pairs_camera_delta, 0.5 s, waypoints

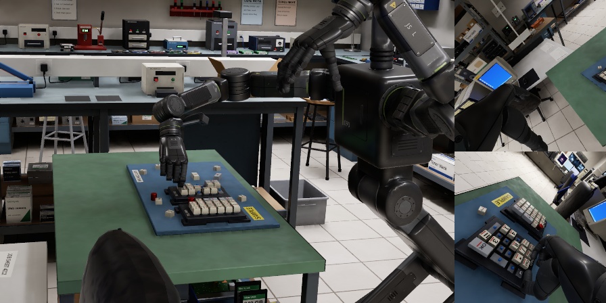R -140 96 1783, -7 95 29, 27 30 -92, 13, tips 17 26 107, 18 66 108, 6 43 74, -10 40 66, -21 39 59. L 161 -128 1230, -4 97 25, 96 -3 27, 96, tips 15 12 123, 21 -106 124, 4 -106 125, -13 -107 122, -28 -104 102. Base. Camera 589, 4 -97 -25

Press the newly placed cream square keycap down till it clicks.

R: position x=+0 y=+1 z=+1 rotation rx=+0.5 ry=+0.1 rz=+0.2 grip=+6 thumb thumb_x=+0 thumb_y=+0 thumb_z=+0 index index_x=-3 index_y=+11 index_z=+4 middle middle_x=+0 middle_y=+0 middle_z=+0 ring ring_x=+0 ring_y=+0 ring_z=-1 little little_x=+0 little_y=+0 little_z=+0 | L: position x=-1 y=+1 z=+0 | base forward=+0 left=+0 turn_left=+0.0
